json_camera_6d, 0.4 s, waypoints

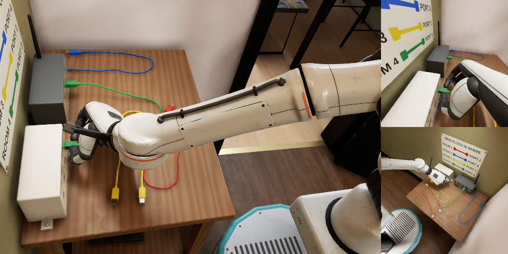R -280 47 781, -66 52 54, -11 -78 62, 5, tips 24 49 154, 25 85 157, 9 64 89, -14 61 79, -31 59 72. Base. Camera 717, 16 -63 -76
{"arm": {"position": [-0.280, 0.047, 0.781], "rotation": [-0.743, -0.355, -0.567, -0.105, -0.775, 0.623], "gripper": 0.005, "thumb": [0.024, 0.049, 0.154], "index": [0.025, 0.085, 0.157], "middle": [0.009, 0.064, 0.089], "ring": [-0.014, 0.061, 0.079], "little": [-0.031, 0.059, 0.072]}, "base": [0.000, 0.000, 0.000]}

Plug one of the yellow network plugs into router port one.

{"arm": {"position": [-0.278, 0.044, 0.776], "rotation": [-0.735, -0.355, -0.578, -0.114, -0.776, 0.621], "gripper": 0.017, "thumb": [0.024, 0.040, 0.155], "index": [0.024, 0.094, 0.157], "middle": [0.009, 0.062, 0.099], "ring": [-0.014, 0.058, 0.088], "little": [-0.031, 0.058, 0.077]}, "base": [0.000, 0.000, 0.000]}
